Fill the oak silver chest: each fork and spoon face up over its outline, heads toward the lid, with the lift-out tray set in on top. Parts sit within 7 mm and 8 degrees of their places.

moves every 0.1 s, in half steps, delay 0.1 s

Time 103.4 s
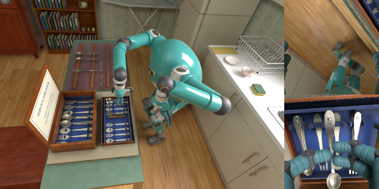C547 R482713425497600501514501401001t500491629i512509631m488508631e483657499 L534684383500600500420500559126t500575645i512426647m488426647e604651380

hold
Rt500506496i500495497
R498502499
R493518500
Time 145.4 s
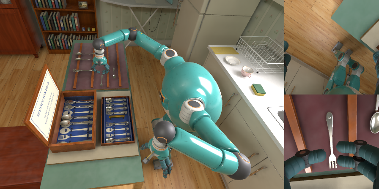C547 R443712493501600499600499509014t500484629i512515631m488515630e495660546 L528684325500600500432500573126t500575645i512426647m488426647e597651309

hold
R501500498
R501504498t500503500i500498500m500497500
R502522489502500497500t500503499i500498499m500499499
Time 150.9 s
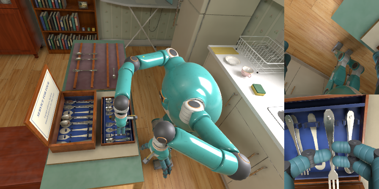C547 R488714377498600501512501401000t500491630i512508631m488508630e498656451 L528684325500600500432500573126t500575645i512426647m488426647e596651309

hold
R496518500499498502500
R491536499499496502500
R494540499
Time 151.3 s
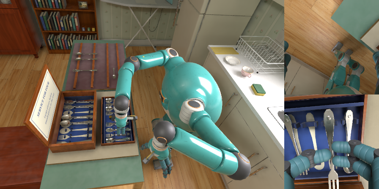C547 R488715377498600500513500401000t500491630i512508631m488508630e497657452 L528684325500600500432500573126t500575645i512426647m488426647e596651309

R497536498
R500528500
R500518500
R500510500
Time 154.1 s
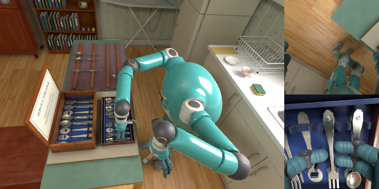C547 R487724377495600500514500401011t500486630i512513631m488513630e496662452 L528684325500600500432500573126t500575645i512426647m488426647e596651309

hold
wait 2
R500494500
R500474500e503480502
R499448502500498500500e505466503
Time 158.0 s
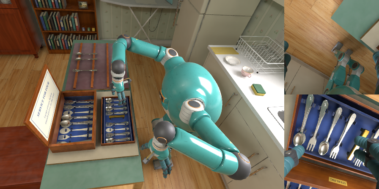C547 R479700425497600498558500418076t500449646i512541647m488542647e483650501 L528684325500600500432500573126t500575645i512426647m488426647e597651309

R487508572502474501500t500509500i500488500m500488500
R487506572501474498500t500509500i500488500m500488500
R487506572501474498500t500511500i500488500m500487500
R487506572501474498500t500512500i500488500m500487500
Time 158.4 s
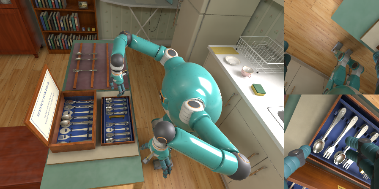C547 R476702441498600498573500432051t500460646i512527647m488528647e484652516 L528684325500600500432500573126t500575645i512426647m488426647e596652309

R487508572501476498500t500512500i500494500m500494500e519506565
R487508572500476500500t500513500i500494500m500494500
R488506570502474501500t500513500
R488508570503474499500t500502499i500497499m500497499
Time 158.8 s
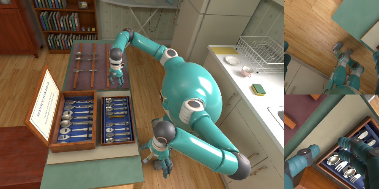C547 R473703457499600498585500447026t500474646i512517647m488517647e488654531 L528684325500600500432500573126t500575645i512426647m488426647e596651309

R487506572501474498500t500504498i500495498m500494498
R487506572500474500500t500505500i500499500m500499500
R487508572500474500500t500505500i500498500m500498500
R487508572502474501500t500507498i500497499m500497499e537500550
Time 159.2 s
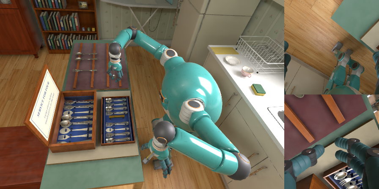C547 R470705473499600498594500465014t500481645i512513646m488512646e494657544 L528684325500600500432500573126t500575645i512426647m488426647e596651309

R487506572503474499500t500501500i500501500m500501500e540494547
R488506570503474499500
R488508570500474500500
R487506572500474500500
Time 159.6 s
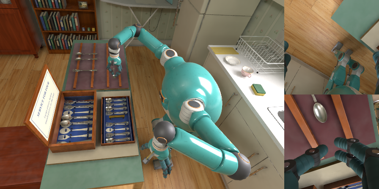C547 R468706489500600499599500484011t500485645i512513646m488513646e503657555 L528684325500600500432500573126t500575645i512426647m488426647e596651309

R487506572502474501500
R487508572502474501500
R486508571500476500500
R487506569500482500500
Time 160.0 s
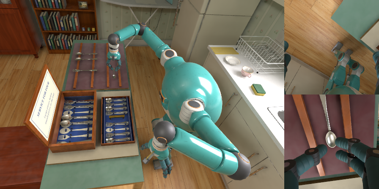C547 R465708505500600499600500504012t500484645i512514646m488514646e512657563 L528684325500600500432500573126t500575645i512426647m488426647e596651309

R489506566502490501500
R491504555502494501500
R493504540
R497502521
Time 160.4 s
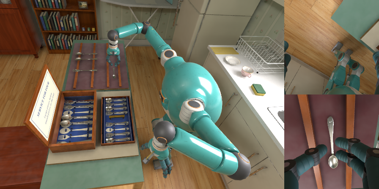C547 R463709518500600500599500513012t500484645i512514646m488514646e519657568 L528684325500600500432500573126t500575645i512426647m488426647e596651309

R499502509
hold
hold
R502518485
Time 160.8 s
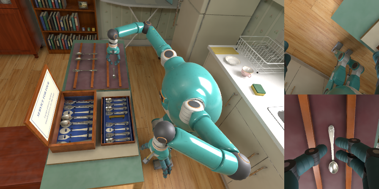C547 R462710522500600500599500514012t500484645i512514646m488514646e521657569 L528684325500600500432500573126t500575645i512426647m488426647e596651309

R504538474
R502552478
R501556487
R502544492e495502497
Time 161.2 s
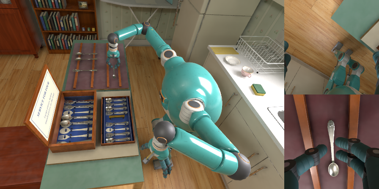C547 R462717518500600500599500514012t500484645i512514646m488514646e519659568 L528684325500600500432500573126t500575645i512426647m488426647e596651309

R501526498e498500499
R500510500e500500500
hold
hold
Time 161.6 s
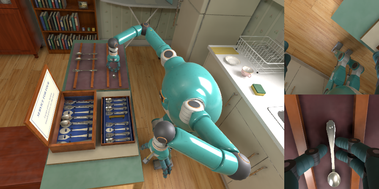C547 R463723517500600500599500514012t500485645i512514646m488514646e518659568 L528684325500600500432500573126t500575645i512426647m488426647e596651309

Rt500503500i500497500m500497500
Rt500504500i500496500m500496500
hold
Rt500505500i500496500m500496500
Rt500505500i500496500m500496500
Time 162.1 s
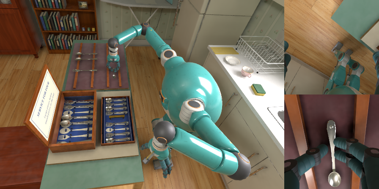C547 R462723517499600500599501514008t500486646i512511646m488511646e518659568 L528684325500600500432500573126t500575645i512426647m488426647e596651309

Rt500505499i500496500m500496500
Rt500506499i500496500m500495500
Rt500506499i500496500
Rt500506500i500501500
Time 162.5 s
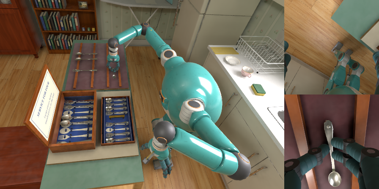C547 R462723517499600500599501514001t500489646i512507646m488506646e518659568 L528684325500600500432500573126t500575645i512426647m488426647e596651309

Rt500504498i500498499m500497499
Rt500505497i500496498m500496498
Rt500507497i500494499m500495498
Rt500505498i500495499
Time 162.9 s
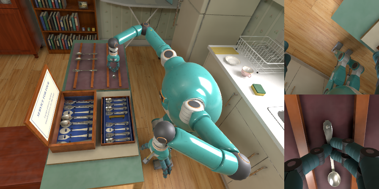C547 R462723517499600500599501514000t500493645i512505646m488504646e518659568 L528684325500600500432500573126t500575645i512426647m488426647e596651309

Rt500505498m500495498
Rt500506498i500495498
Rt500507497m500495498
hold
Rt500508496i500494497m500494497
Rt500509496i500493497m500493497
Ri500493497
Rt500511495i500492497m500492497
Rt500511494i500491496m500491496
hold
Rt500513493i500490495m500490495
R500502500
R500492500t500515492i500489494m500489494
R500480500500504500500
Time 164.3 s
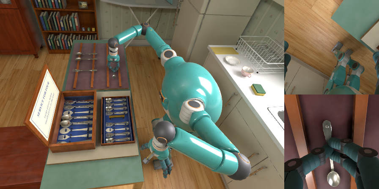C547 R463723517500600500599500514000t500494645i512503646m488502646e518659568 L528684325500600500432500573126t500575645i512426647m488426647e596651309

R499474502500532500500t500516491i500488494m500488494
R500480500500562500500
R500486500500576500500t500518490i500486493m500487493
R500490500501580498500
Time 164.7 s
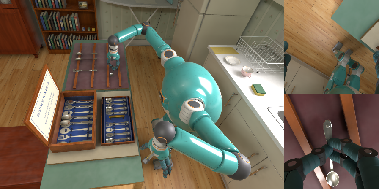C547 R463718517500600500599500483000t500494645i512503646m488502646e518658568 L528684325500600500432500573126t500575645i512426647m488426647e596651309

R498494499501580498500t500519489i500485492m500486492
R499496497500580500500
R499498497500580500500t500520488i500484491m500485491
R499500497500582500500
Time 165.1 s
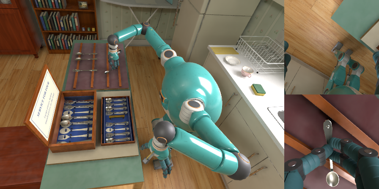C547 R462717517500600500571500430000t500494645i512503646m488502646e518658568 L528684325500600500432500573126t500575645i512426647m488426647e596651309

R499506497500586500500e499492497
R501510498500586500500
R500512500500560500500
R500516500500528500500
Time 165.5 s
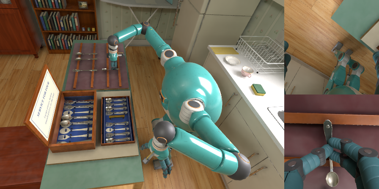C547 R462718516500600500517500401000t500494645i512503646m488502645e518657567 L528684325500600500432500573126t500575645i512426647m488426647e596651309

R500512500
hold
hold
R500500500500500500500m500485492
Rt500513492i500491494m500492495
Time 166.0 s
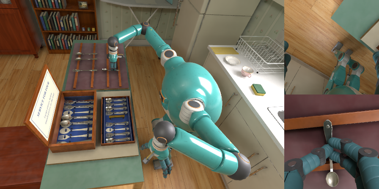C547 R462720516500600500510500401000t500494645i512503646m488502645e518658567 L528684325500600500432500573126t500575645i512426647m488426647e596651309

Rt500499498i500504499m500505499
Rt500489501i500513501m500514501
Rt500487502i500514502m500514502
Rm500511502
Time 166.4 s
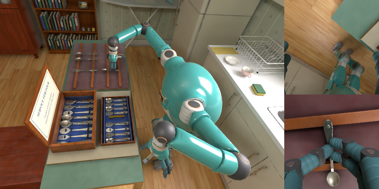C547 R462720516500600500510500401000t500492643i512507645m488506645e518658567 L528684325500600500432500573126t500575645i512426647m488426647e596651309

Rt500496501i500505501
Rt500499500i500501500
hold
hold
R500500500498500499500
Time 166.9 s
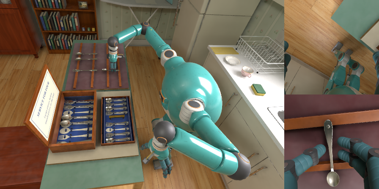C547 R462720516500600500510500401018t500482645i512517647m488517647e518658567 L528684325500600500432500573126t500575645i512426647m488426647e596651309

R493500500491496499500
R486502503487490499500
R484510504491492499500
R487514502
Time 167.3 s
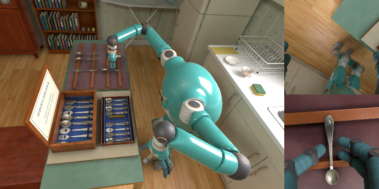C547 R461721517501600494515494401018t500482645i512517647m488517647e518658568 L528684325500600500432500573126t500575645i512426647m488426647e596651309

R491512499
R496506500
R500504500
hold
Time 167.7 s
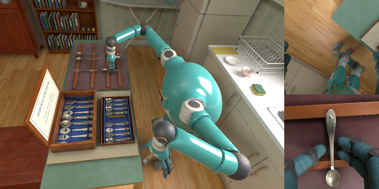C547 R459723517501600493515493401018t500482645i512517647m488517647e517659567 L528684325500600500432500573126t500575645i512426647m488426647e596651309

hold
Rt500504501i500494500m500494500
hold
Rt500505500i500494500m500494500
R501502498498500499500t500507499i500494499m500494499
Rt500507499i500494500m500494500
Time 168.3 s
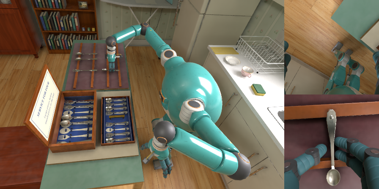C547 R459722517501600494515494401011t500484646i512512647m488512647e517659567 L528684325500600500432500573126t500575645i512426647m488426647e596651309

Rt500506500i500494500m500495500
R500502500t500502499i500499499m500499499
Rt500507496i500496497m500495497
Rt500513493i500491495m500491495
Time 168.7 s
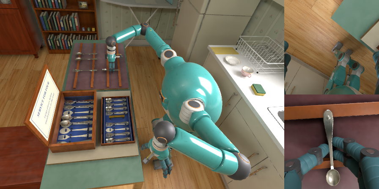C547 R459722517501600493515493401003t500488647i512508648m488508647e517659567 L528684325500600500432500573126t500575645i512426647m488426647e596651309

Rt500517492i500488495m500488495
Rt500515493
hold
hold
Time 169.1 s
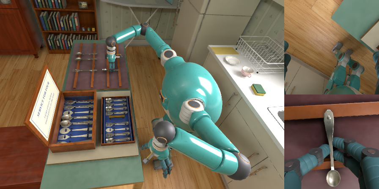C547 R459723517501600493515493401001t500490645i512508646m488508646e517659567 L528684325500600500432500573126t500575645i512426647m488426647e596651309

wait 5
R500482500
R502462497
R505444475
R510440448
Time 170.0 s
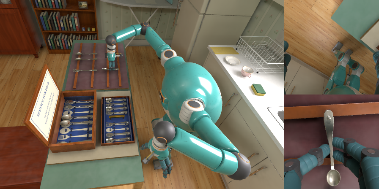C547 R459719516501600493515493401001t500490645i512508646m488508646e517658567 L528684325500600500432500573126t500575645i512426647m488426647e596651309

R515456420502500501500
R521478403
R523492395503500499500e443500452
R522498392e441496444
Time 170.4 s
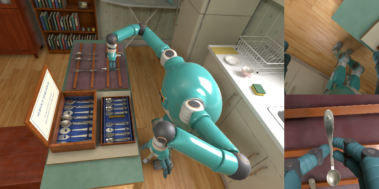C547 R462709501500600494515494401001t500490645i512508646m488508646e510658562 L528684325500600500432500573126t500575645i512426647m488426647e596651309

R522500392
R523500395502500501500
R523500395
R522500392
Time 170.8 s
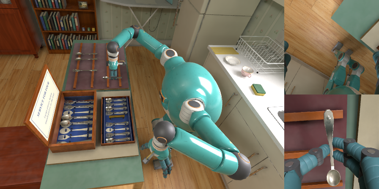C547 R467709477500600496515496401001t500490645i512508646m488508646e497658548 L528684325500600500432500573126t500575645i512426647m488426647e596651309

R522500392500502500500e453496411
R521500394502502501500e459492405
R521500394e465494402
R521500394500500500500e472496399
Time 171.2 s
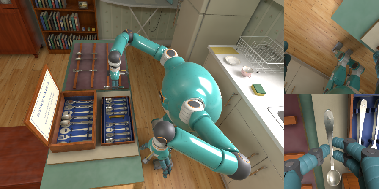C547 R472709453500600497514497401001t500490645i512508646m488508646e486657528 L528684325500600500432500573126t500575645i512426647m488426647e596651309

R523500395502500501500t500514494i500488494m500488494
R523500395502500501500
R522502392
R522504392500500500500
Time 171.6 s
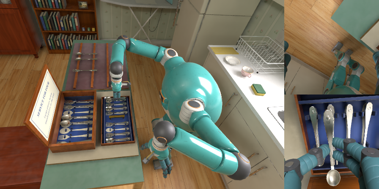C547 R478709430499600499514499401001t500490645i512507646m488507646e481657505 L528684325500600500432500573126t500575645i512426647m488426647e596651309

R521504394502500501500e511494392
R521504394e520494393
R521506394e528500395
R522508397e534504397
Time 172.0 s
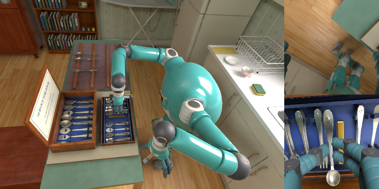C547 R482710406499600500514500401001t500489645i512507646m488507646e484656481 L528684325500600500432500573126t500575645i512426647m488426647e596651309

R518506415
R514504438499500502500
R506502466
hold
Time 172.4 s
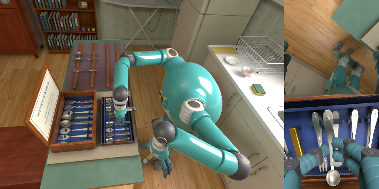C547 R487711387499600500514501401001t500489645i512507646m488507646e491657462 L528684325500600500432500573126t500575645i512426647m488426647e596651309

hold
hold
R496516500499500502500
R489534498
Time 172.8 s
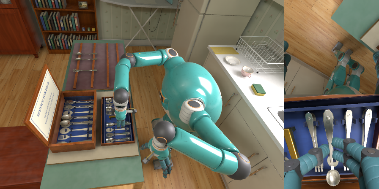C547 R487712386499600500514500401001t500489645i512507646m488507646e491657461 L528684325500600500432500573126t500575645i512426647m488426647e596651309

R491540499
R497534501499502502500
R502526501
R500518500
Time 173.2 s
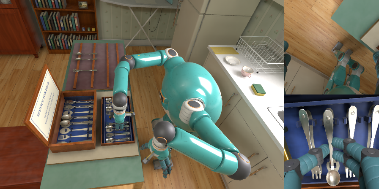C547 R485719386498600499513500401001t500489645i512507646m488507646e490662461 L528684325500600500432500573126t500575645i512426647m488426647e596651309

hold
R500502500
hold
R500500500
Rt500511495i500492497m500491496
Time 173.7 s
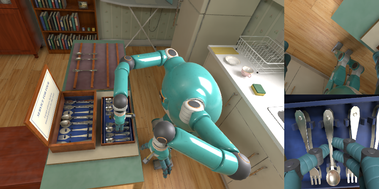C547 R485722386497600499513500401001t500489645i512507646m488507646e490663461 L528684325500600500432500573126t500575645i512426647m488426647e596651309

Rt500504499i500497499m500497499
Rt500499500i500501500m500501500
Rt500498500i500502500m500502500
Rt500497500i500503500m500503500
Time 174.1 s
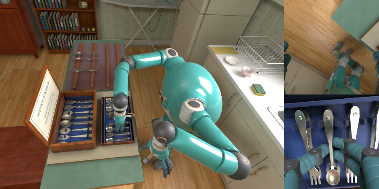C547 R485722386497600499513500401004t500488646i512508646m488509647e490663461 L528684325500600500432500573126t500575645i512426647m488426647e596651309

Rt500496500i500504500m500504500
Rt500495500i500506500m500506500
Rt500497500
hold
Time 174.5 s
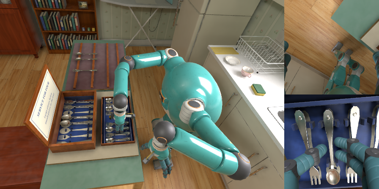C547 R485722386497600499513500401013t500483646i512513646m488513646e490663461 L528684325500600500432500573126t500575645i512426647m488426647e596651309

Ri500502500
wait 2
R500496500
R500474500
R501448503e504466500
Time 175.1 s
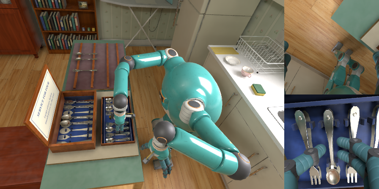C547 R485721386497600499513500401016t500483646i512516646m488516646e490663461 L528684325500600500432500573126t500575645i512426647m488426647e596651309

R501432517
R504432537
R505448570501502498500
R507470597
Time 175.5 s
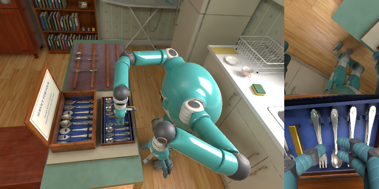C547 R485710388497600499513499401016t500483646i512516646m488516646e490655465 L528684325500600500432500573126t500575645i512426647m488426647e596652309

R507486609503504499500e471484604
R508494612501508498500e479484606
R509496613501508498500e485492607
R509498613501506498500
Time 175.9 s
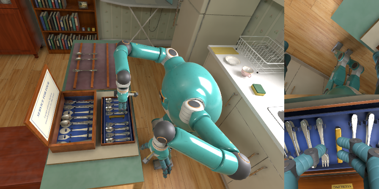C547 R487703412497600499509500400016t500483646i512516646m488516646e483651487 L528684325500600500432500573126t500575645i512426647m488426647e597651309

R511496611501506498500
R509498613503508499500
R509496610503508499500
R509496610501506498500e528496610
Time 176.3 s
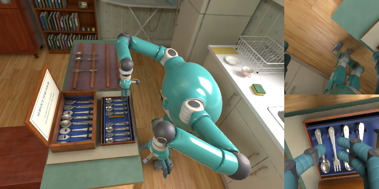C547 R489703437497600500504500400016t500483646i512516646m488516646e483652512 L528684325500600500432500573126t500575645i512426647m488426647e597651309

R509496610501506498500e538494611
R509496610501508498500
R509496610501508498500
R509494610501506498500
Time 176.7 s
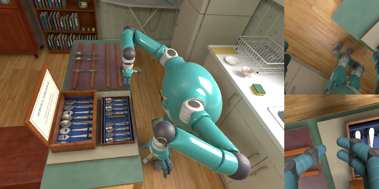C547 R491702462498600500498500400016t500483646i512516646m488516646e491651536 L528684325500600500432500573126t500575645i512426647m488426647e596651309

R509496610501506498500
R509496610502508501500
R509494610502508501500
R509494610501506498500
